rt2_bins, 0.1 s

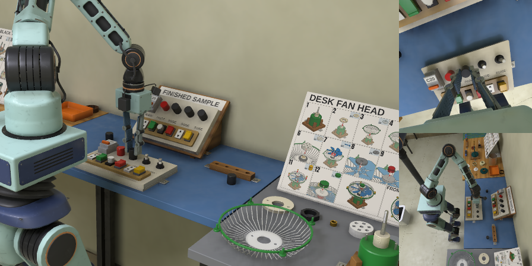R 414 10 62, 0 0 -100, -5 -100 0, 25. Base. Camera -805 -987 704, 79 50 -35, 54 -84 5

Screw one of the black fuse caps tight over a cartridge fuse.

0 128 128 128 128 128 128 182 128 128 128
